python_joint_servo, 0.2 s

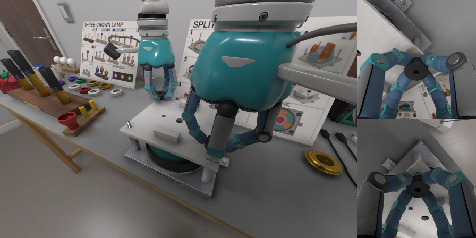R joints 78 30 -74 126 -99 92 -135, 275 -54 122, 0 0 -100, 41 91 0, 22, tips 0 -16 122, 18 0 122, 0 19 122, -17 0 123. L joints 105 27 -109 87 -68 58 135, 457 48 104, -1 -1 -100, 42 91 -1, 22, tips 0 17 123, 18 0 123, 0 -18 123, -17 0 123. Torso joints 495. Base. Head 0 38. Camera 163 0 250, 78 0 -62, 0 -100 0
right.servo_j([1.362, 0.523, -1.294, 2.200, -1.726, 1.597, -2.361])
right.gripper.move(0.022)
right.move_thumb(0.000, -0.016, 0.122)
right.move_index(0.018, 0.000, 0.122)
right.move_middle(0.000, 0.019, 0.122)
right.move_ring(-0.017, 0.000, 0.123)
left.servo_j([1.839, 0.468, -1.908, 1.513, -1.179, 1.012, 2.364])
left.gripper.move(0.022)
left.move_thumb(0.000, 0.017, 0.123)
left.move_index(0.018, 0.000, 0.123)
left.move_middle(0.000, -0.018, 0.123)
left.move_ring(-0.017, 0.000, 0.123)
torso.move(0.495)
base.move(0.000, 0.000, 0.000)
head.move(0.002, 0.667)

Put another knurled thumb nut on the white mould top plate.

right.servo_j([1.355, 0.521, -1.303, 2.198, -1.738, 1.592, -2.363])
right.gripper.move(0.007)
right.move_thumb(0.000, -0.002, 0.115)
right.move_index(-0.006, 0.003, 0.109)
right.move_middle(0.003, -0.005, 0.108)
right.move_ring(0.003, 0.003, 0.112)
left.servo_j([1.840, 0.469, -1.906, 1.511, -1.177, 1.014, 2.362])
left.gripper.move(0.007)
left.move_thumb(0.000, 0.001, 0.114)
left.move_index(-0.006, 0.000, 0.109)
left.move_middle(0.001, 0.005, 0.110)
left.move_ring(0.004, 0.000, 0.110)
